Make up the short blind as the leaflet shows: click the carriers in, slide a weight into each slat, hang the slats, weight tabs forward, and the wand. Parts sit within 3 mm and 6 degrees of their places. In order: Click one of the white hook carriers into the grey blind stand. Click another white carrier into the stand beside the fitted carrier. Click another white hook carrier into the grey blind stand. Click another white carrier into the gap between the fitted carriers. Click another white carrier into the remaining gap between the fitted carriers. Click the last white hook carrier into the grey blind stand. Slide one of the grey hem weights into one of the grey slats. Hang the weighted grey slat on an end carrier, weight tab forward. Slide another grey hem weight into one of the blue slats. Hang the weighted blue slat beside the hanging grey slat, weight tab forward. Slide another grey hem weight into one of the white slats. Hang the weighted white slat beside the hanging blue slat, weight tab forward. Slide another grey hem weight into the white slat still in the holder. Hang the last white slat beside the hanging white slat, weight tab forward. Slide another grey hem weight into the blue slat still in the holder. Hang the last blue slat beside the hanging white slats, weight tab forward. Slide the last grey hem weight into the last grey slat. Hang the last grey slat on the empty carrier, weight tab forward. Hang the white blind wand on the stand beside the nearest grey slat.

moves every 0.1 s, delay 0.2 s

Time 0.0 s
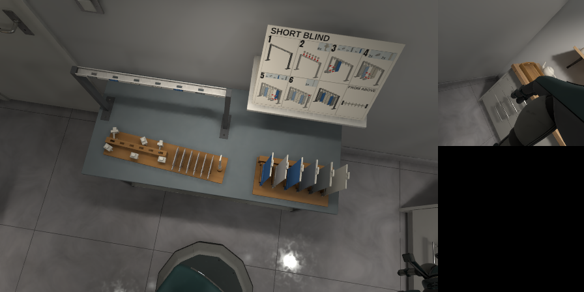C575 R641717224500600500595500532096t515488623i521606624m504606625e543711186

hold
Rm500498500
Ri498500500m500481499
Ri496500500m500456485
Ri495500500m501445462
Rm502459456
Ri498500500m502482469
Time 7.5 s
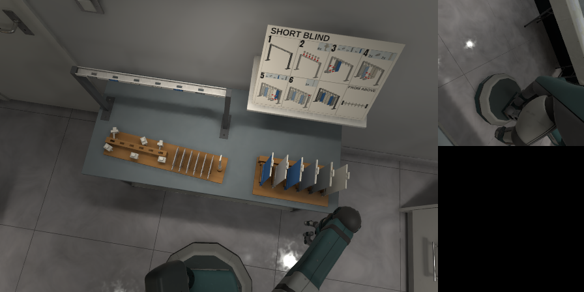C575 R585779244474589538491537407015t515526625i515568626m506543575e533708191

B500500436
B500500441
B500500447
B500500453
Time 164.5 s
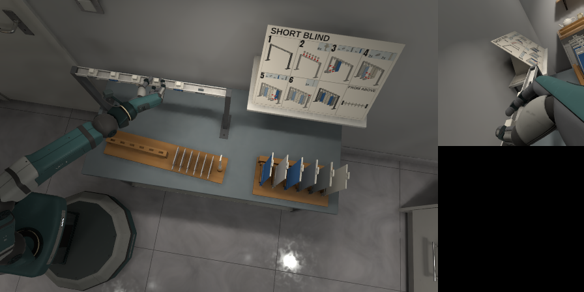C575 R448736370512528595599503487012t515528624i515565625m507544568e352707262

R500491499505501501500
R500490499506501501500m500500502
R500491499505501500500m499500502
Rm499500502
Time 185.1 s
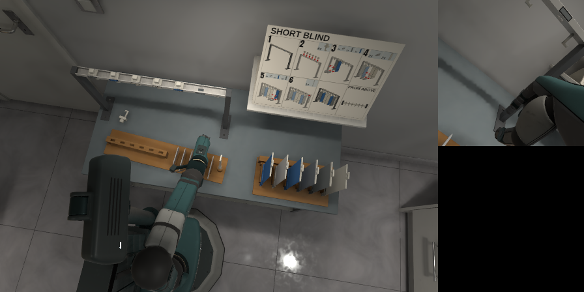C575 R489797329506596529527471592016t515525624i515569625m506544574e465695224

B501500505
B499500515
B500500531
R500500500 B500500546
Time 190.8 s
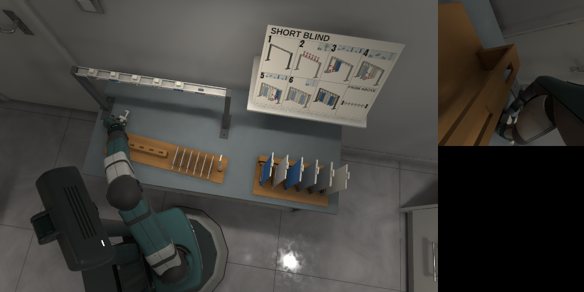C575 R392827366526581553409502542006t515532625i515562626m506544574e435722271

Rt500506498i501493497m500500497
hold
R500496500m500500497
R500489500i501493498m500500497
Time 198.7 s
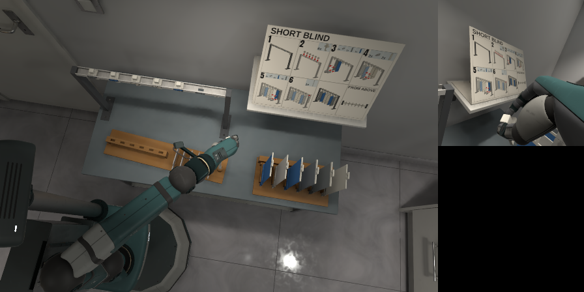C575 R503735318518583553589463528006t515532624i515562625m506544564e404694221

B432500501
B436500501
B440500500
B446500500
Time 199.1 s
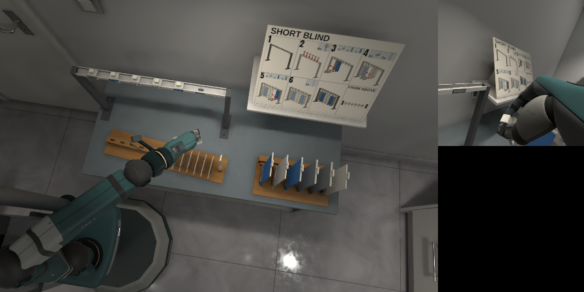C575 R474735322518583553589463528006t515532624i515562625m506544564e375694225

B451500500
B458500501
B466500501
B474500500
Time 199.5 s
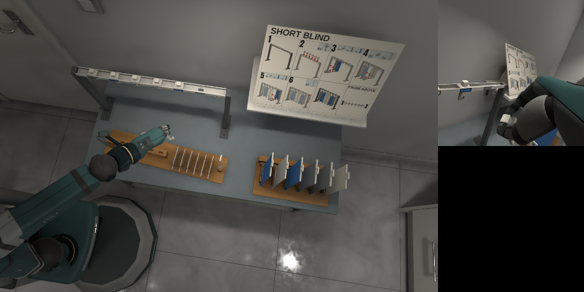C575 R453735325518583553589463528006t515532624i515562625m506544564e353694228

B483500500
B491500500
hold
hold
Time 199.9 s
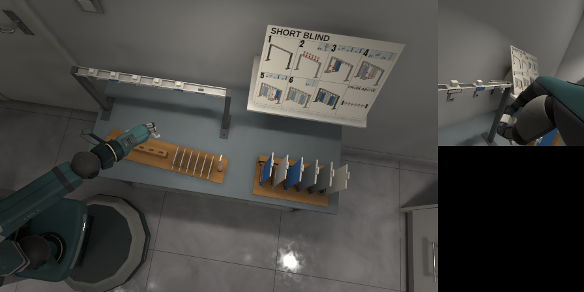C575 R445735326518583553589463528006t515532624i515562625m506544564e346694229

hold
hold
R501499501
R509498506503502502500
R519496514507504504500
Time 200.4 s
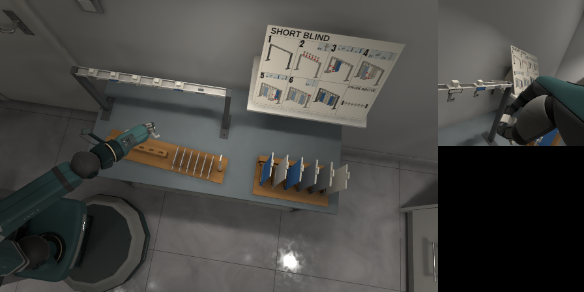C575 R445735326518583553589463528006t515532624i515562625m506544564e345694230

R531492523511507507500
R540490530515509509500
R546489534517510509500
R548488535518510509500
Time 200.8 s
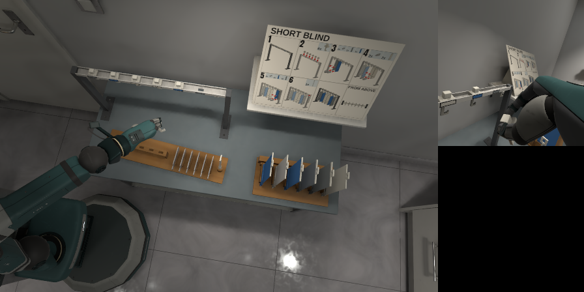C575 R454732334515578561593468517006t515532624i515562625m506544564e356696238

R548489534518509509500
R547491533518509509500
R541494528517508507500
R534497522515506504500
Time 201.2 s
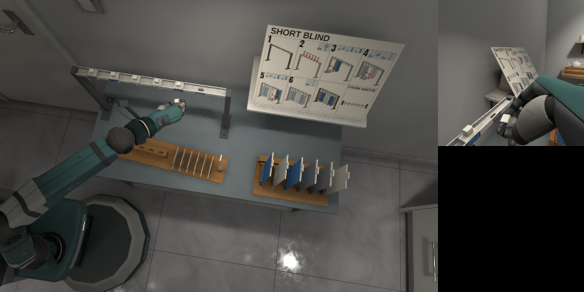C575 R471727348514565575598479500006t515532624i515562625m506544564e369702249

R524497515511504502500
R517498510507503501500
R509499504504501501500
R503500501502501500500
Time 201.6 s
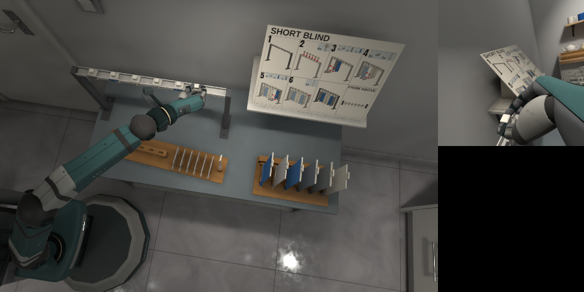C575 R486725360516549586599489487006t515532624i515562625m506544564e383713261

hold
hold
R499499504496499504500
R499499509493499508500
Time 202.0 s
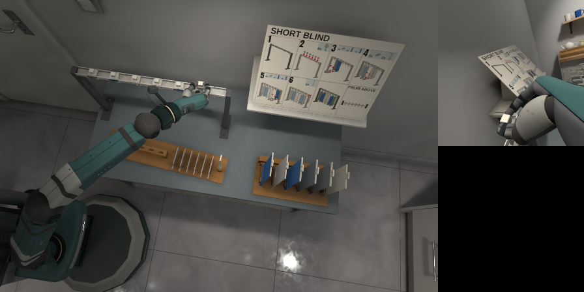C575 R488725361517547587599490486006t515532624i515562625m506544564e383714261

R499501510493499508500
R498505508495499507500
R498508504497499504500
R499511501
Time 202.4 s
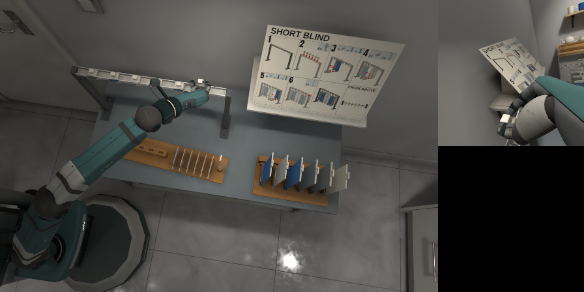C575 R487726364511555583599499488006t515532624i515562625m506544564e388720266

R500509500
R500505500
R500503500
R500504499
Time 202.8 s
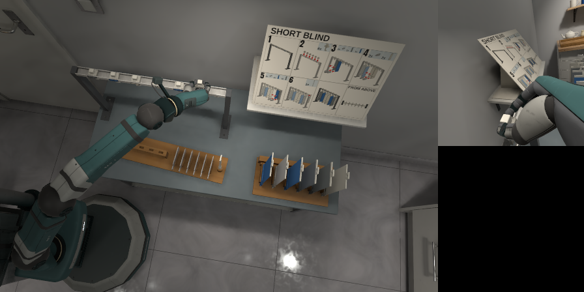C575 R487730364509557581599501488006t515532624i515562625m506544564e388720266

hold
hold
hold
R500504499501500500500
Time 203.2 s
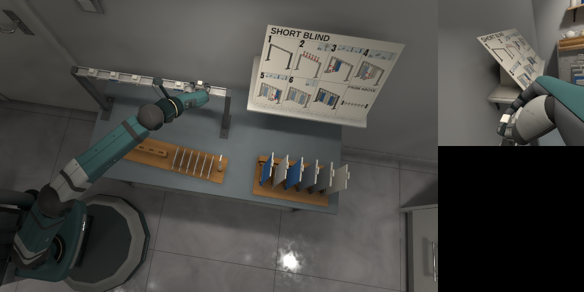C575 R487731364509557581599501488006t515532624i515562625m506544564e387720266

R499508499503501499500
R500510499
R500509500
R501508501
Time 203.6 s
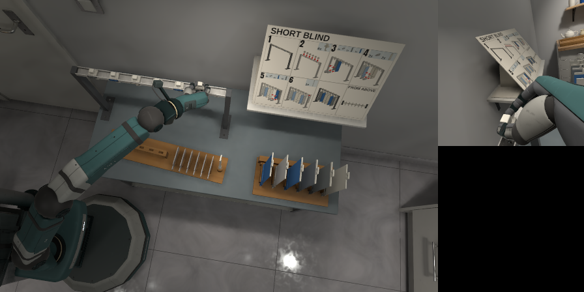C575 R487733364510555583599500488006t515532624i515562625m506544564e386719265

R500508502500500501500
R500505502
R500502501500500500500t500506498i501493498
Rt500503499i501496499m500500502
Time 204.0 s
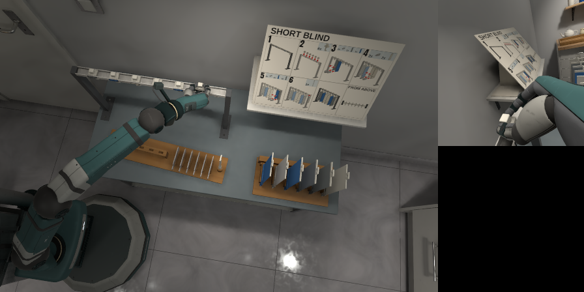C575 R487735364510554583599500487006t516532624i516562625m506544564e386718265

Rt499499500i500500499m500498504
Rt499496500i499503500m500500505
Rt499496500i499504500m500500504
Rt499495500i499504500m500500503
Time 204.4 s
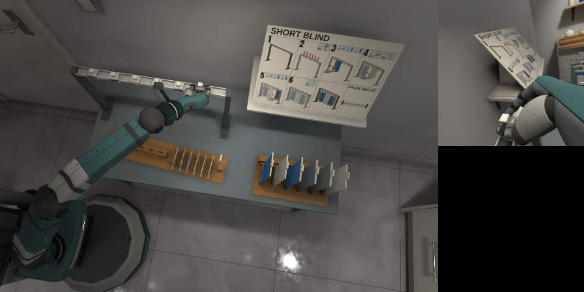C575 R487735365510554583599500487006t516532624i516562625m506543567e386718265

R500500500i500504500m500500502
R501495500499500501500t499497500m500500502
R501489500498500501500i500502501m500500502
R500488499498499500500t500503500i500499500m500500503
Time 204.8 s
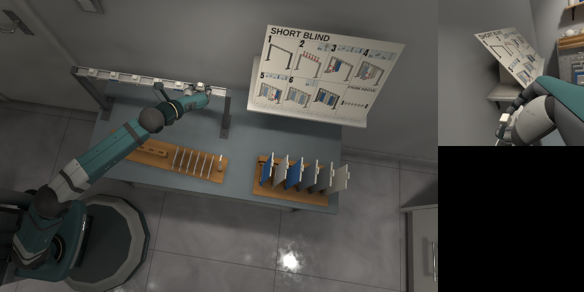C575 R487735365510555583599501488013t515527624i515566625m507543571e386718265

R500490499498499500500t501508499i501494499m500500499
R500494499t500502500i500497500m500500501
Rt500498500i499500500m500500501
hold
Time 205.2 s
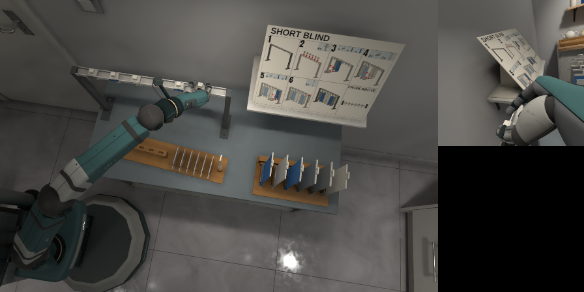C575 R487731364509557581599501488007t516531624i516564625m507543572e388720266

hold
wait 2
R500499500
R500499501
hold
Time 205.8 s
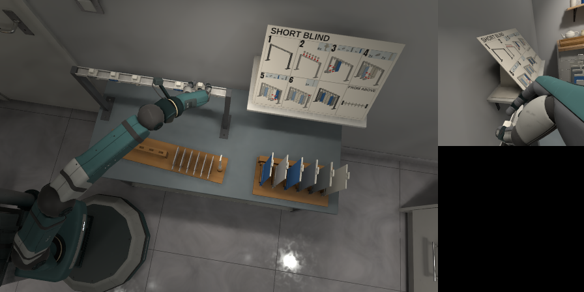C575 R487731364509557581599501488012t515527624i515566625m507543574e388720266

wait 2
Rt500504500i501496500
hold
Rt500504500i500496500
Rt500503500i500496500
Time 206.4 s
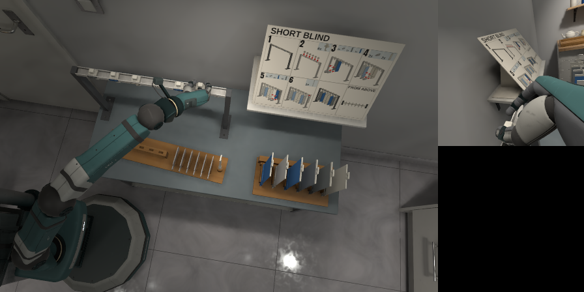C575 R487731365509557582599501488011t515528624i515565625m507543574e388720266

Rt500503500i500496500
Rt500503500i501496500
Rt500503500i501496500
Rt499503500i500496500
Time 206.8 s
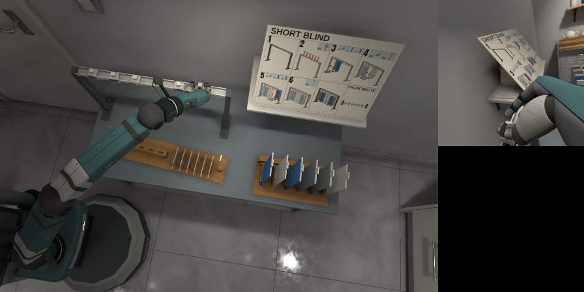C575 R487731365509557582599501488003t515533624i516559625m507543574e388720266

Rt499503500i500496500
Rt500498500i500496500
Rt500499500i500496500
Rt501504499i501496498
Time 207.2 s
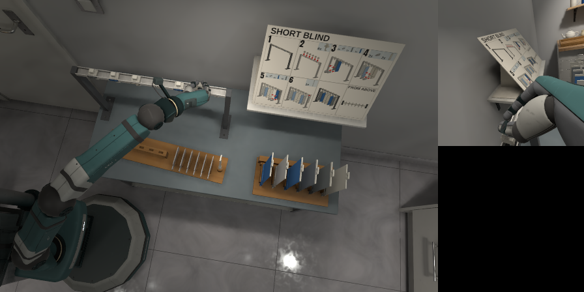C575 R487731365509557582599501488000t515536624i516555625m507543574e388720266

R500501499t500504500i500498499
R500503499i500499500
R500506500t500503501i500500501
R500509500t500504500
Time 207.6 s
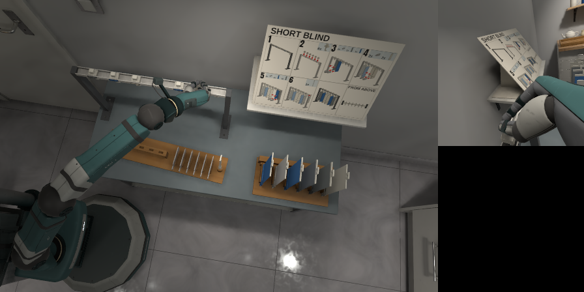C575 R487731365509557581599501488000t515538624i517551625m507543574e388720266

R500513500t500505500
R501516500t500506498i501494498
R501520501t501512496i502488496m500500497
R502520501t501517493i502484493
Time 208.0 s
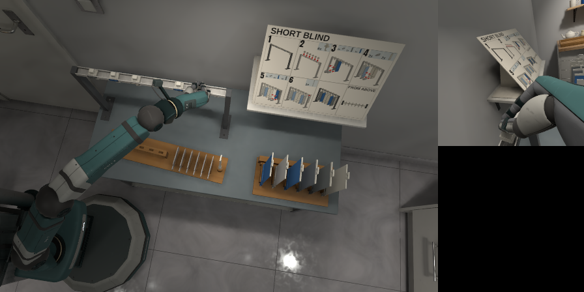C575 R487733364510556582599500488000t516539625i517551626m507543574e387719265

R501519501i502484493m500500497
R501518501m500500497
R502518502m500500497
R502520501m500500497
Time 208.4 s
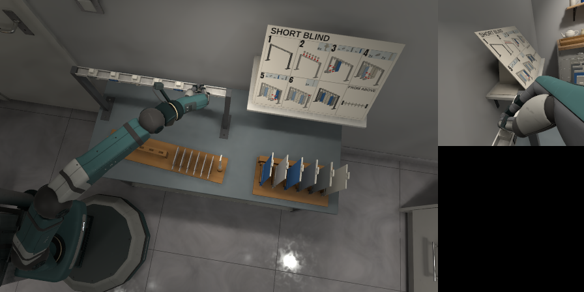C575 R487736364510556582599500488000t518541624i520550625m507543571e386718265

R502516501i503483493m500500497
R502509501m500500497
R502500501m500500497
R501489501t500508498i500494498m500501498
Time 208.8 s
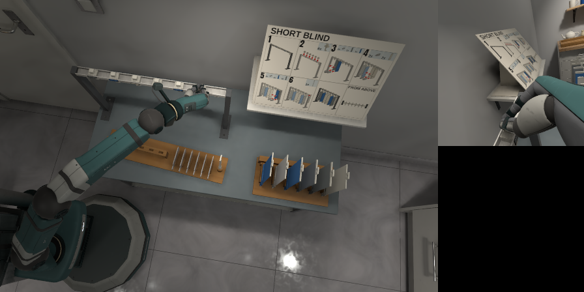C575 R487736364510555583599499488000t515541624i517550625m507543567e386718265

R500483500t500507498i500496498m500501501
R500483499m500500502
R500489499t501506499i501498500m500500504
R500495500t501505499i500499500m500500505
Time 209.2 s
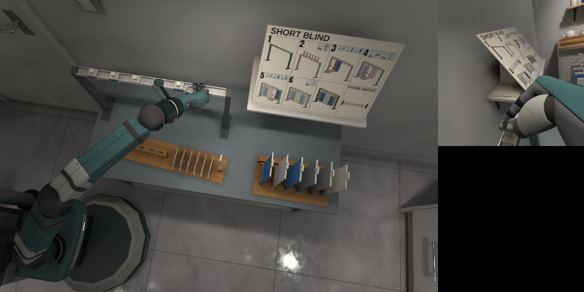C575 R487731365509557582599501488000t515539625i517549625m507544565e388720266

Rm500500505
Rt502517494i503484494m500500501
Rt501514495i502487495m500500497
Rt501505499i501496499
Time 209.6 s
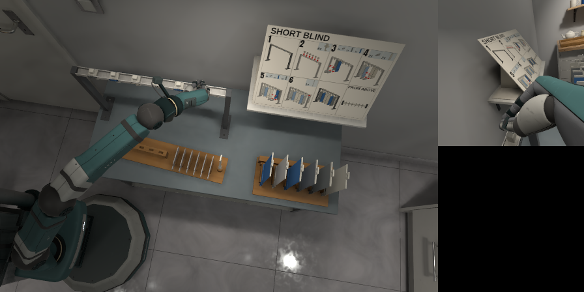C575 R487729364509557581599501488000t515540625i517551626m507544571e388720266

Rt501503499i501499500m500500497
Rt501504498i501497499m499500500
Rt501504498i501497499m500500501
Rm500500502
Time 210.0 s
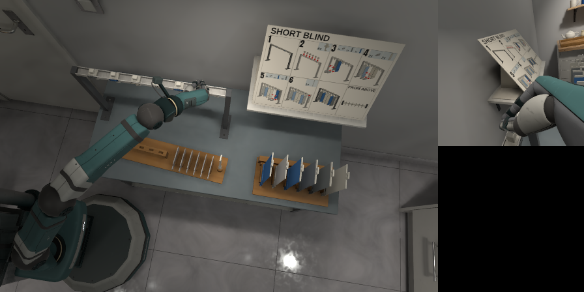C575 R487729365509557581599501488000t515540625i517551626m507544567e388720266

Rt501503499i500499500m500500502
Ri500501500m500500503
Ri500499499
Rt500505498i500497498m500500501
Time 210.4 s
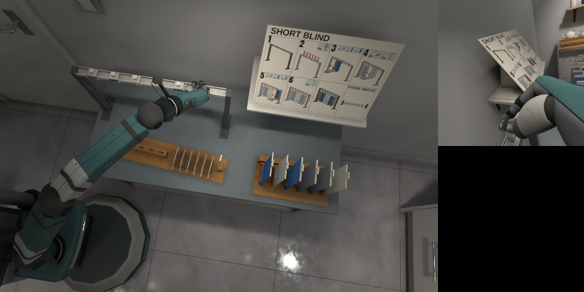C575 R487729365509557582599501488000t515539625i518551626m506544569e388720266

Rt500503499i500499500
Rt500490502i499511503m499499511
Rt499471503i500532503m498509534
Rt501460502i503542500m498538550
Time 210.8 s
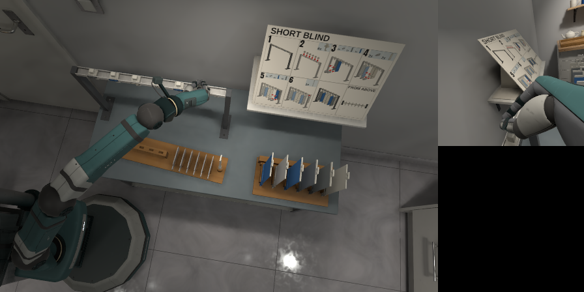C575 R487729365509557582599501488000t515539624i517555627m506543573e388720266

Rt501459497i504539496m498560540
Rt501472496i504525496m500553519
Rt500484496i502514497
Ri501510497m500510500
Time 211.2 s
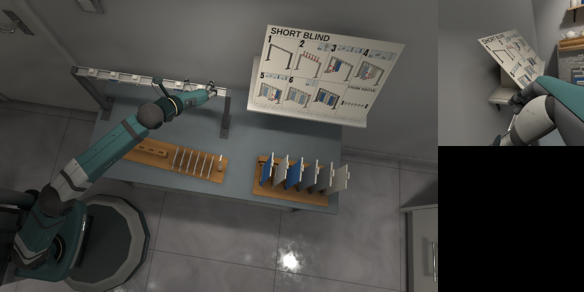C575 R487729365509557582599501488087t515494625i520597627m504596626e388720266

Rt500498499i500506498m500503500
Ri500503499
hold
R500500499t500502501i500498501m500498500
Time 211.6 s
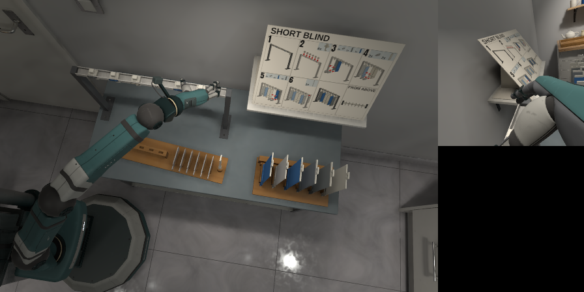C575 R487729365509557582599501488096t515488623i521605625m504606626e388720266

R500504492499500500500i500498501
R500510481498501500500t500507502i500497501m500497500
R499517468496502499500t500507501i500495501m500495500
R498524457495502499500t500509501i500493500m500492500
R498531450494503499500t500507500i500492500m500488500
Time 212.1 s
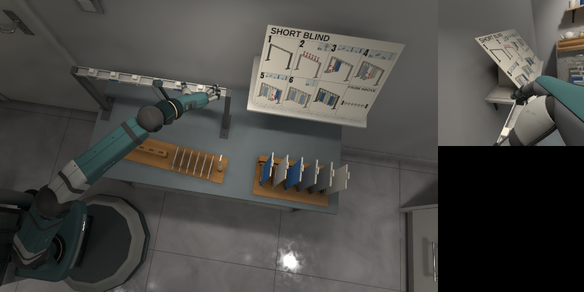C575 R487732361510558581599501488096t515490624i521603625m504604625e386718264

R497535448493503500500t500507500i500494499m500488500
R497538448492503500500t500510500i500492499m500488500
R497539447492503500500t500510500i500491500m500493500
R496540448492503501500t500510500i501490500m500489500
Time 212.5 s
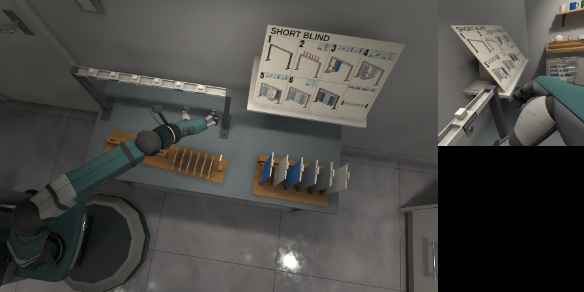C575 R486746338514565574599497483074t515502625i521592626m504590625e377706250

R495541451492503501500t500509500i501489500
R495544453492502501500t500509500i500489500m500488500
R497547454492502501500t500509500i500487500m500488500
R501550459493502502500t500509500i500487500m500488500
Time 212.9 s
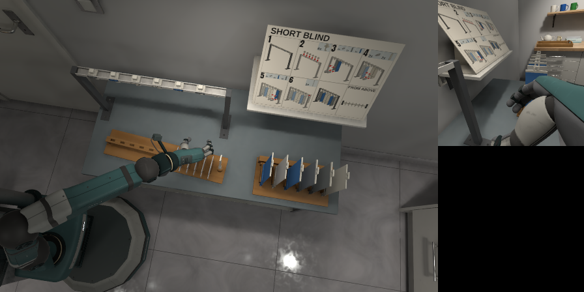C575 R485764317517573566598495480049t515514625i521579626m504578626e374702243

R505554463493502503500t500510500m500489500
R510556470494502503500t500511500i500493500m500494500
R516558475495502502500t500502499i500496499m500498499
R522557483496502502500t500507498i500493498m500496499
